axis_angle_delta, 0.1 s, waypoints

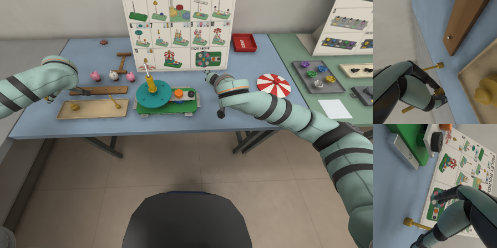R 603 -117 58, 60 -47 -65, 66 75 6, 81, tips 13 -10 103, 20 89 104, 6 90 105. L 521 523 47, -43 62 -66, -83 -56 1, 5, tips 14 -27 104, 13 -51 105, 6 -37 55. Base. Head 1 46. Camera 213 2 439, 47 1 -88, 2 -100 0

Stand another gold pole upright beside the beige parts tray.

right position: 0.0 0.0 0.0; thumb: 0.0 0.0 0.0; index: -0.1 0.0 0.0; middle: 0.0 0.0 0.0
left position: -0.3 0.6 -1.1; rotation: 0.83 0.56 -0.01 4.1; gripper: 0.0; thumb: 0.0 -0.5 -0.1; index: 0.1 0.4 -0.1; middle: 0.0 0.0 0.0
base: 0.0 0.1 0.0
head: 0.2 -0.5
